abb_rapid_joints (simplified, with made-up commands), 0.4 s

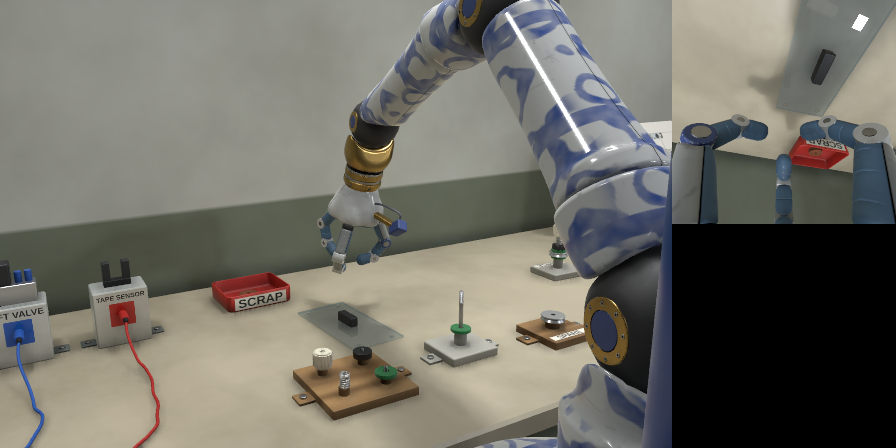R joints 15 39 10 80 -1 43 -85, 674 -60 85, 32 6 -95, 20 97 13, 39, tips 0 -28 133, 24 14 132, -24 14 133. Torso joints 499. Base. Camera -187 387 379, 87 -44 -23, -45 -89 -3
MoveAbsJ [14.6,39.2,10.2,80.3,-0.9,43.0,-84.6], v10, fine, tool0;
g_MoveTo 39.0;
Set_thumb [0.0,-27.5,132.5];
Set_index [23.8,13.7,132.5];
Set_middle [-23.8,13.6,132.7];
Set_torso [499.0];
Set_base [0.0,0.0,0.0];

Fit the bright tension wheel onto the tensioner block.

MoveAbsJ [24.3,33.4,11.3,88.8,-0.1,47.8,-102.1], v300, fine, tool0;
g_MoveTo 38.8;
Set_thumb [0.0,-27.7,132.6];
Set_index [23.1,13.2,132.4];
Set_middle [-24.0,13.6,132.6];
Set_base [0.1,0.2,0.0];
